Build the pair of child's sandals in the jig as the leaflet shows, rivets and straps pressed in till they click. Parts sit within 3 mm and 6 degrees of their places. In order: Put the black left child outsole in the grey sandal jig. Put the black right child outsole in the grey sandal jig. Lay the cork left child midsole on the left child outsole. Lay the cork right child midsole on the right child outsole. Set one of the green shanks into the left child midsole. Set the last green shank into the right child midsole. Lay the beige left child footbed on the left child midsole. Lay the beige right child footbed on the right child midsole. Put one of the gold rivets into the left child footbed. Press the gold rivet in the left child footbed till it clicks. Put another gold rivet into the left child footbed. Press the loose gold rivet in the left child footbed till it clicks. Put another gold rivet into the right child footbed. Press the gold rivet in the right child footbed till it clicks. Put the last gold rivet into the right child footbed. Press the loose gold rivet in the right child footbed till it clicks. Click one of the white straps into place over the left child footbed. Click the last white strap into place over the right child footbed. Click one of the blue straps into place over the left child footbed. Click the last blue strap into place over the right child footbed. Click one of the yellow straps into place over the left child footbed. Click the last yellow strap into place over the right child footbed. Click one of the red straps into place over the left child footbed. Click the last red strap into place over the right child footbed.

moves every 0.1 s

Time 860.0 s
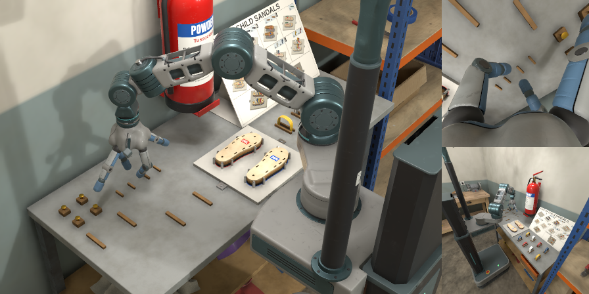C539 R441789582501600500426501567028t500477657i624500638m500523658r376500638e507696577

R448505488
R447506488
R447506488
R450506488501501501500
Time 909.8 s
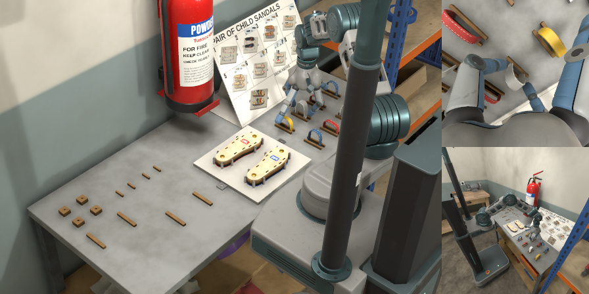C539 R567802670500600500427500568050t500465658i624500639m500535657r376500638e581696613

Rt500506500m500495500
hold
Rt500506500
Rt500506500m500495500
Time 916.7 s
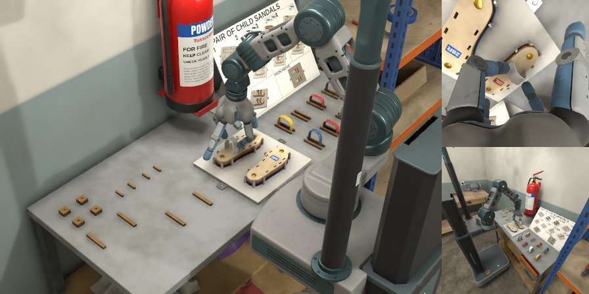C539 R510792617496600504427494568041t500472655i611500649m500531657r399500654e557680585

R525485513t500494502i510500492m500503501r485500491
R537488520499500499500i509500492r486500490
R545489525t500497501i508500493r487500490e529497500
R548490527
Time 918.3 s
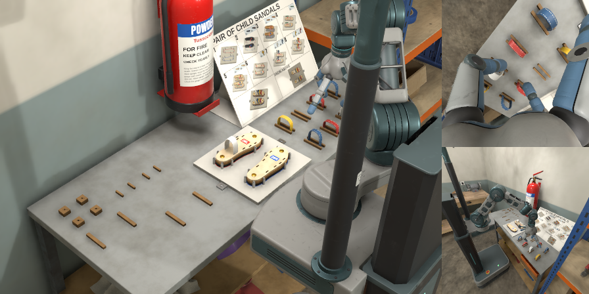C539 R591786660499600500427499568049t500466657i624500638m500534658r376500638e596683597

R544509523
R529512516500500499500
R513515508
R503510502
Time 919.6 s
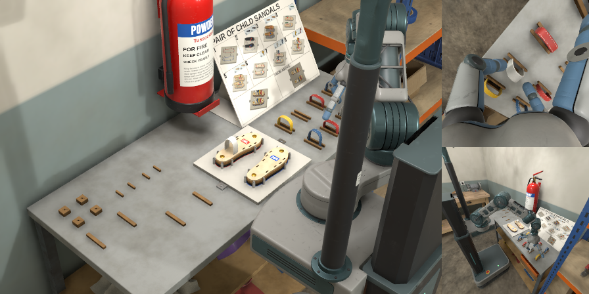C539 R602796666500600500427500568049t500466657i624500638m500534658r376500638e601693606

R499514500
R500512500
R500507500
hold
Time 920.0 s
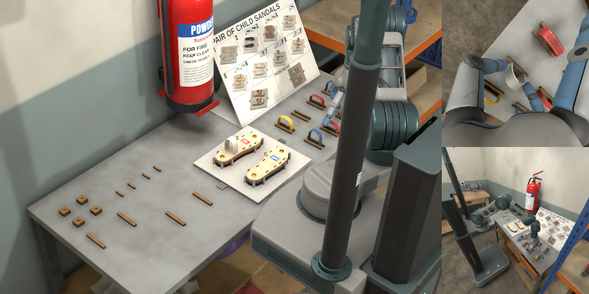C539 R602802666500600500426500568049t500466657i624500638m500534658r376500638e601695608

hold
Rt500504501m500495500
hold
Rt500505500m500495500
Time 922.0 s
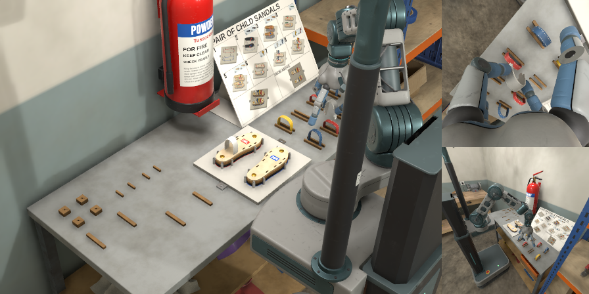C539 R586789651500600501426500568029t500477655i603500653m500525657r397500653e595681593

R461489461i494500503r506500503
R461491462499501500500
R460493462
R460493461
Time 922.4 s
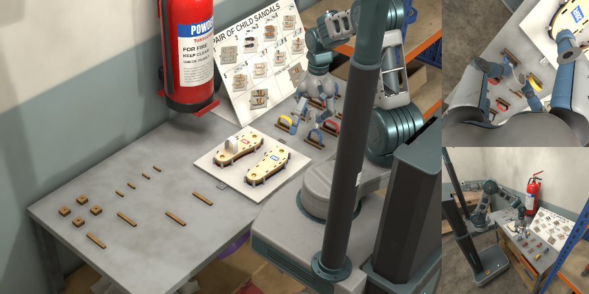C539 R567785632501600501427500568029t500477655i598500656m500525657r402500655e589675582

R459495461
R460497461
R460499461e490498483
R460500461e489499486
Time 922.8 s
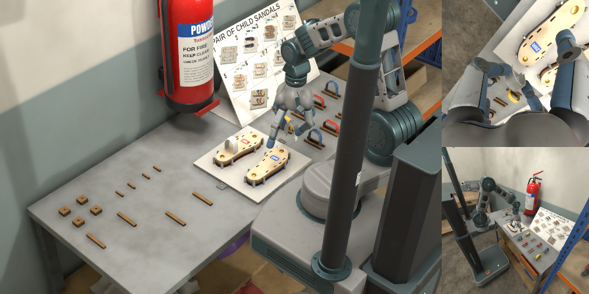C539 R550783616501600501427500569029t500477655i597500656m500525657r402500655e584671573

R460501460
R460504462
R463507465
R469510469499500501500
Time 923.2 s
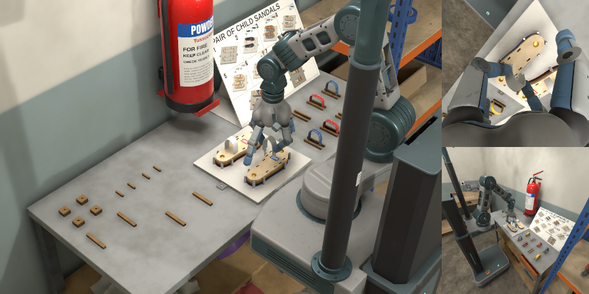C539 R533786600501600501427500568029t500477655i597500656m500525657r402500655e577671570

R481515481
R493518493
R499512499
Rt500529483m500452462
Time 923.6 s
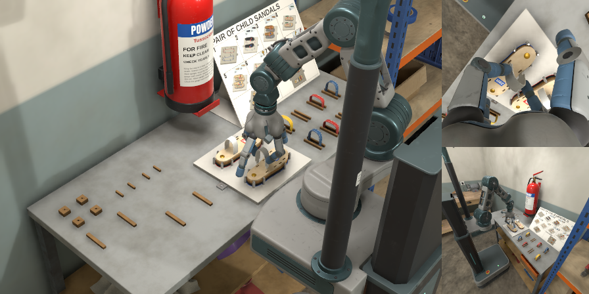C539 R530791597500600500427500569029t500477655i597500656m500525657r402500655e572673572

hold
hold
R502506500502499503500
R503510499504499505500
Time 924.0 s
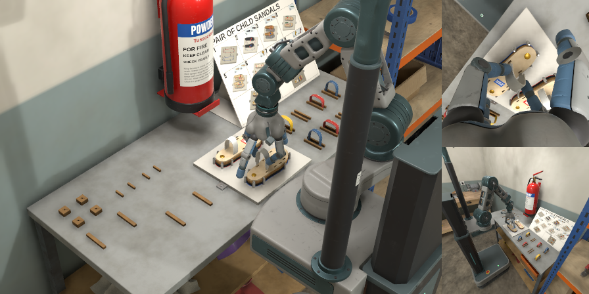C539 R530793597497600502427497568029t500477656i597500656m500525657r402500655e572673572

R502510498
R500508499
R500505500
hold
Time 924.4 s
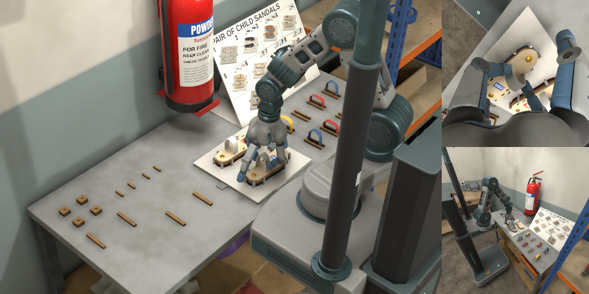C539 R531796596496600503427495568029t500477656i597500656m500525657r402500655e571673572

hold
hold
R499504500
R500508500
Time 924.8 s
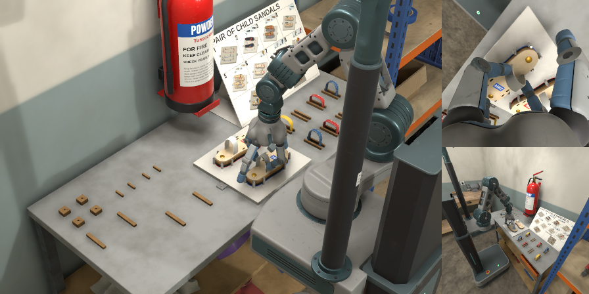C539 R531797596496600503427495568029t500477656i597500656m500525657r402500655e571674572

R500510500
R500511500e495507501
R500514500t500530481m500454465
R500517500
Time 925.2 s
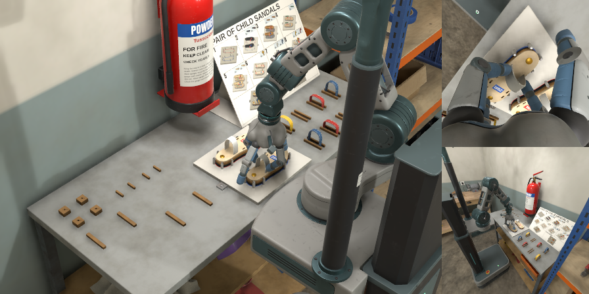C539 R530798596495600504427494568029t500478655i597500656m500525656r402500655e570675572

hold
hold
R500509501
R501502500
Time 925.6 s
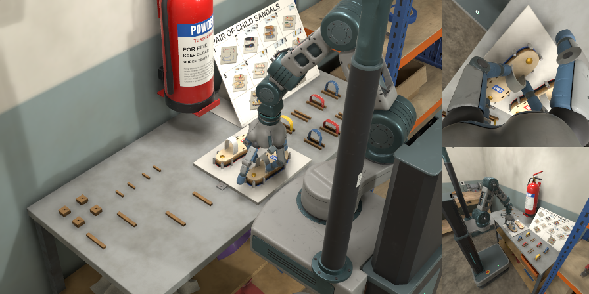C539 R530798596495600504427494568029t500478654i597500656m500525656r402500655e570675572

R501498500
R501495500
R500495500
hold
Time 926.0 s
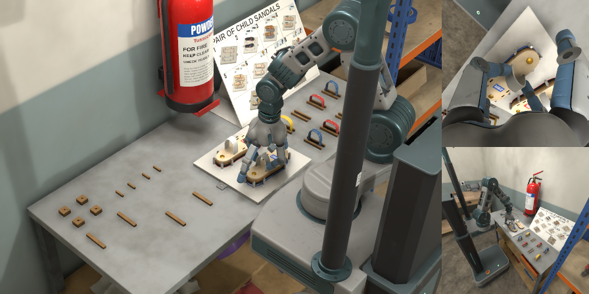C539 R531796596496600503427494568029t500477655i597500656m500525656r402500655e571674571

hold
R500499500
hold
R500500500500499500500
R499502500t500523488m500463477
Rt500508497m500486494
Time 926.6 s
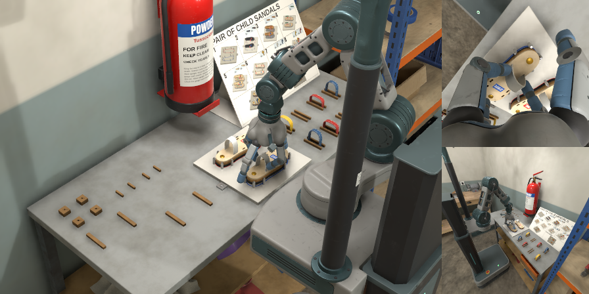C539 R531796596496600503426495567029t500477655i597500656m500526656r402500655e571674572

Rt500499500m500501500
Rt500497500m500503500
hold
hold
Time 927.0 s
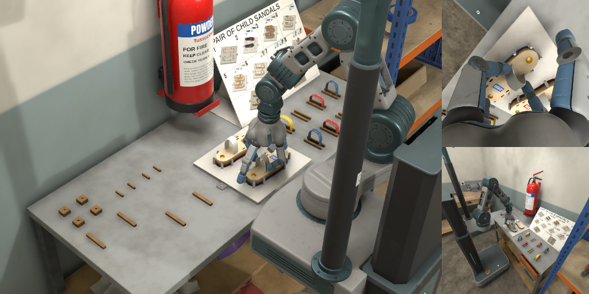C539 R530797596496600503426495567036t500474655i597500656m500529657r402500655e571674572

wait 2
R501499500t500493501i510500495m500507500r490500495
R501490500t500491502i515500491m500508501r482500490
R501481500t500491502i515500491r482500489
R503479502i514500490r486500490
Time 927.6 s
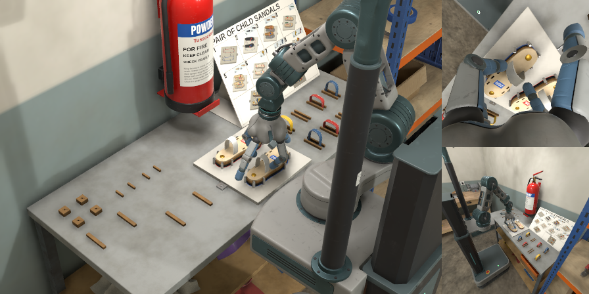C539 R531794596495600503426494567049t500467656i607500651m500534657r391500650e574672570

R506481506t500497500i512500491m500502500r490500492
R515485515t500498500i510500492r492500493
R525489523
R533493531499501499500i504500497m500501500
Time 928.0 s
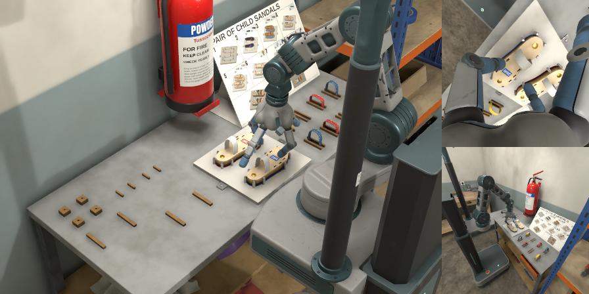C539 R537786602495600503426494567055t500463657i622500640m500537657r378500639e581670568

R537497535499501498500
R539500537
R540502537499500498500
R540504537e510507516
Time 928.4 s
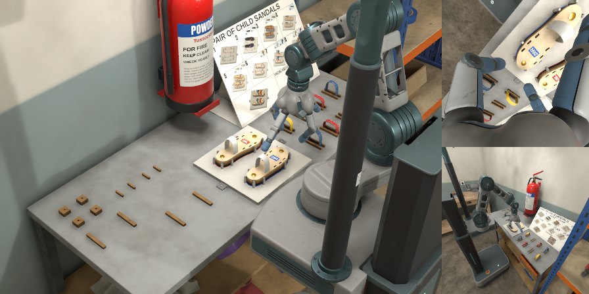C539 R554785617497600501426497568056t500463657i624500638m500538657r376500638e586671573

R539507537e511510516
R538509534500501498500
R534511531
R521514521
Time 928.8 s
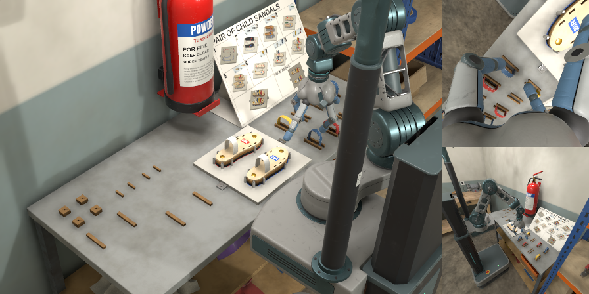C539 R570789632499600500427499568056t500463657i624500638m500538657r376500638e590675582

R510515510
R502510503
hold
hold
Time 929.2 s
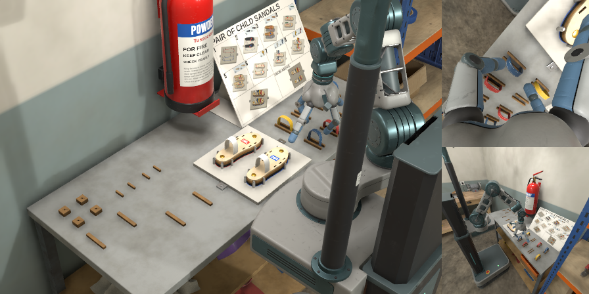C539 R573793635499600500427499568056t500463657i624500638m500538657r376500638e590678586

hold
hold
R501508500
R501517500499500499500
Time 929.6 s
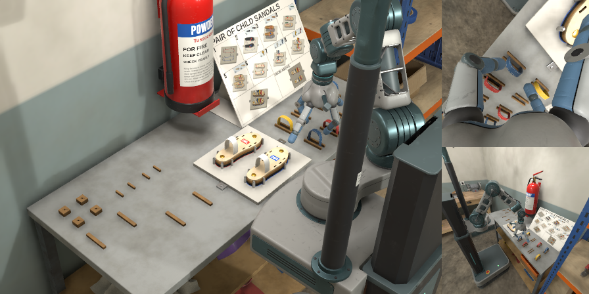C539 R573794635499600501427499568056t500463657i624500638m500538657r376500638e589678586

R501520500
R501518501
R501514500
R500511500
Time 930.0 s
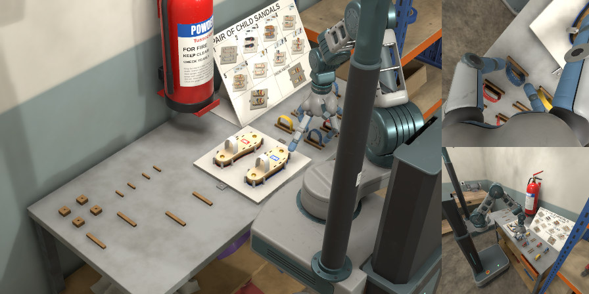C539 R573802635500600499427501568056t500463657i624500638m500538657r376500638e588681591

R500507500
hold
hold
Rt500504500m500495500
